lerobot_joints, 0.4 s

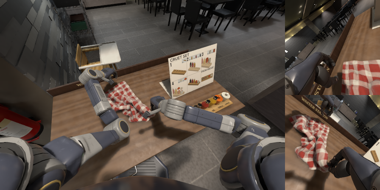R joints 49 55 -103 124 22 -80 59, 386 -69 907, 0 0 -100, 95 31 0, 0, tips 14 39 124, 24 47 125, 6 48 124, -10 43 56, -22 42 51. L joints -26 40 54 84 5 -72 -53, 626 209 914, 25 -4 -97, -90 35 -25, 32, tips 15 -23 124, 24 -71 125, 6 -70 126, -10 -40 66, -22 -39 60. Torso joints 602. Base. Head 0 54. Camera 106 0 1453, 58 0 -81, 0 -100 0
{"right_j1.pos": 48.7, "right_j2.pos": 54.5, "right_j3.pos": -103.5, "right_j4.pos": 124.5, "right_j5.pos": 21.8, "right_j6.pos": -80.0, "right_j7.pos": 58.9, "right_grip.pos": 0, "right_thumb_x.pos": 14.2, "right_thumb_y.pos": 38.6, "right_thumb_z.pos": 124.1, "right_index_x.pos": 23.9, "right_index_y.pos": 47.3, "right_index_z.pos": 124.7, "right_middle_x.pos": 5.7, "right_middle_y.pos": 48.0, "right_middle_z.pos": 124.5, "right_ring_x.pos": -9.9, "right_ring_y.pos": 42.9, "right_ring_z.pos": 55.8, "right_little_x.pos": -21.8, "right_little_y.pos": 41.7, "right_little_z.pos": 51.0, "left_j1.pos": -26.0, "left_j2.pos": 40.1, "left_j3.pos": 54.0, "left_j4.pos": 83.6, "left_j5.pos": 5.3, "left_j6.pos": -71.9, "left_j7.pos": -53.3, "left_grip.pos": 34, "left_thumb_x.pos": 15.0, "left_thumb_y.pos": -23.3, "left_thumb_z.pos": 124.3, "left_index_x.pos": 23.5, "left_index_y.pos": -70.6, "left_index_z.pos": 125.0, "left_middle_x.pos": 6.2, "left_middle_y.pos": -70.3, "left_middle_z.pos": 125.7, "left_ring_x.pos": -9.8, "left_ring_y.pos": -39.9, "left_ring_z.pos": 65.8, "left_little_x.pos": -21.5, "left_little_y.pos": -39.1, "left_little_z.pos": 60.0, "t1.pos": 601.6, "forward.pos": 0.0, "left.pos": 0.0, "turn_left.pos": 0.0, "pan.pos": 0.0, "tilt.pos": 54.4}

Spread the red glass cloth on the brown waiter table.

{"right_j1.pos": 48.7, "right_j2.pos": 54.5, "right_j3.pos": -103.5, "right_j4.pos": 124.5, "right_j5.pos": 21.8, "right_j6.pos": -80.1, "right_j7.pos": 58.9, "right_grip.pos": 0, "right_thumb_x.pos": 18.6, "right_thumb_y.pos": 69.5, "right_thumb_z.pos": 108.7, "right_index_x.pos": 18.3, "right_index_y.pos": 33.1, "right_index_z.pos": 117.7, "right_middle_x.pos": 4.6, "right_middle_y.pos": 35.0, "right_middle_z.pos": 116.4, "right_ring_x.pos": -10.0, "right_ring_y.pos": 43.2, "right_ring_z.pos": 55.6, "right_little_x.pos": -21.4, "right_little_y.pos": 41.7, "right_little_z.pos": 51.1, "left_j1.pos": -16.0, "left_j2.pos": 52.1, "left_j3.pos": 46.1, "left_j4.pos": 62.3, "left_j5.pos": -0.2, "left_j6.pos": -77.4, "left_j7.pos": -59.7, "left_grip.pos": 33, "left_thumb_x.pos": 14.6, "left_thumb_y.pos": -23.5, "left_thumb_z.pos": 124.0, "left_index_x.pos": 23.6, "left_index_y.pos": -70.1, "left_index_z.pos": 125.1, "left_middle_x.pos": 6.2, "left_middle_y.pos": -70.5, "left_middle_z.pos": 125.8, "left_ring_x.pos": -9.9, "left_ring_y.pos": -40.0, "left_ring_z.pos": 65.6, "left_little_x.pos": -20.8, "left_little_y.pos": -38.8, "left_little_z.pos": 59.7, "t1.pos": 601.6, "forward.pos": 0.1, "left.pos": 0.0, "turn_left.pos": 0.0, "pan.pos": 0.0, "tilt.pos": 54.4}
